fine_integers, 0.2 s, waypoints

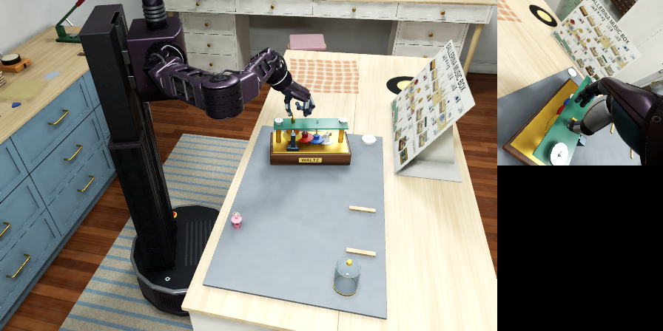R 461 -197 1038, 0 0 -100, 100 -7 0, 33, tips 12 16 104, 20 62 106, 5 61 105, -8 34 56, -18 33 50. Base. Camera 245 -1234 1704, 4 77 -64, 99 -9 -5
46074,-19718,103782,-23002,-21345,-4,3313,1209,1592,10430,1997,6195,10576,526,6136,10505,-816,3392,5558,-1805,3311,5024,0,0,0

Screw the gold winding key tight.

47419,-19494,103750,-22912,-21437,-47,3285,1203,1661,10460,1994,6201,10574,594,6213,10495,-823,3425,5513,-1789,3322,5028,-45,3,-4
